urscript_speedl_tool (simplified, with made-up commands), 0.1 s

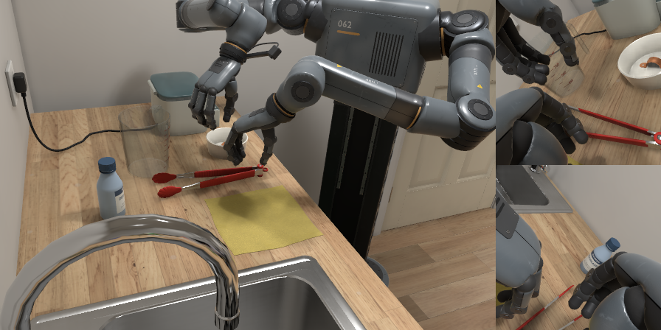R -46 428 937, 1 100 -1, -69 0 -73, 34, tips 17 21 124, 26 71 125, 6 72 125, -15 72 121. L 32 487 876, 0 100 1, 95 0 -33, 36, tips 17 -19 124, 26 -71 125, 6 -71 125, -15 -71 121. Camera 585, 3 50 86, 100 -5 0

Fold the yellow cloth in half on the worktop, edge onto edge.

right: speedl(in_tool([0.167, 0.005, 0.113, 0.00, 0.01, 0.35]), a=5)
right: rq_move(181)
right: set_thumb([0.000, 0.019, 0.000])
right: set_index([-0.004, -0.017, -0.005])
right: set_middle([0.000, 0.000, 0.000])
right: set_ring([0.000, 0.000, 0.000])
left: speedl(in_tool([-0.193, 0.119, -0.006, 0.01, 0.04, -0.68]), a=5)
left: rq_move(170)
left: set_thumb([0.000, 0.000, 0.000])
left: set_index([-0.001, -0.010, 0.004])
left: set_middle([0.000, 0.000, 0.000])
left: set_ring([0.000, 0.000, 0.000])
